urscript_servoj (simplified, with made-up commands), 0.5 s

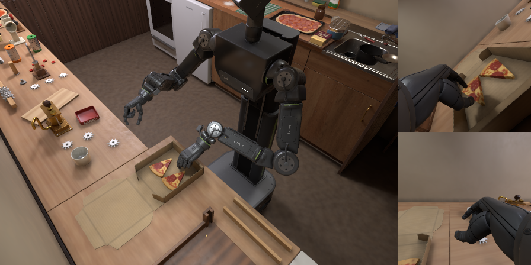R joints 16 31 -15 126 14 -72 70, 547 -185 173, 46 46 -76, 85 -48 22, 18, tips 12 18 104, 13 61 106, 5 36 62, -8 34 56, -18 33 50. L joints 30 33 -61 123 -7 -78 64, 484 64 60, 34 -4 -94, -93 10 -34, 13, tips 13 -21 104, 13 -58 105, 6 -36 62, -8 -34 56, -18 -33 50. Torso joints 758. Base. Camera 882 610 970, -46 -51 -73, -74 67 -1
right: servoj([0.2878, 0.5373, -0.2642, 2.2055, 0.2381, -1.2623, 1.2277])
right: rq_move(199)
right: set_thumb([0.012, 0.018, 0.104])
right: set_index([0.013, 0.061, 0.106])
right: set_middle([0.005, 0.036, 0.062])
right: set_ring([-0.008, 0.034, 0.056])
right: set_little([-0.018, 0.033, 0.050])
left: servoj([0.5299, 0.5788, -1.0732, 2.1454, -0.1275, -1.3566, 1.1124])
left: rq_move(213)
left: set_thumb([0.013, -0.021, 0.104])
left: set_index([0.013, -0.058, 0.105])
left: set_middle([0.006, -0.036, 0.062])
left: set_ring([-0.008, -0.034, 0.056])
left: set_little([-0.018, -0.033, 0.050])
set_torso([0.758])
set_base([0.000, 0.000, 0.0000])

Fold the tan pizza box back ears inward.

right: servoj([0.2858, 0.5372, -0.2644, 2.2051, 0.2363, -1.2597, 1.2279])
right: rq_move(200)
right: set_thumb([0.013, 0.019, 0.104])
left: servoj([0.5755, 0.5848, -1.0615, 2.1977, -0.1989, -1.3572, 1.1176])
left: rq_move(214)
left: set_index([0.013, -0.057, 0.105])
left: set_little([-0.018, -0.033, 0.049])
